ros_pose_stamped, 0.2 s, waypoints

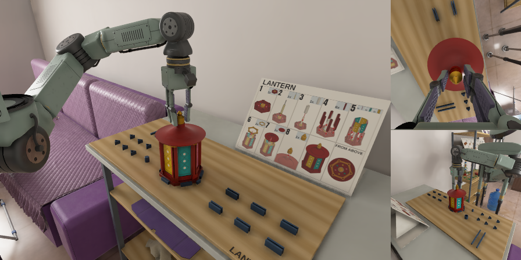R 607 -152 216, 0 0 -100, -93 36 0, 34. Base. Camera 147 -607 480, 69 59 -43, 65 -76 0
pose: {position: {x: 0.6072, y: -0.1516, z: 0.2157}, orientation: {x: 0.566, y: -0.824, z: -0.001, w: 0.001}}
gripper: {position: 0.0338}
base: {forward: 0.0000, left: 0.0000, turn_left: 0.000}

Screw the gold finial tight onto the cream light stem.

pose: {position: {x: 0.6072, y: -0.1516, z: 0.2157}, orientation: {x: 0.752, y: -0.660, z: 0.000, w: 0.001}}
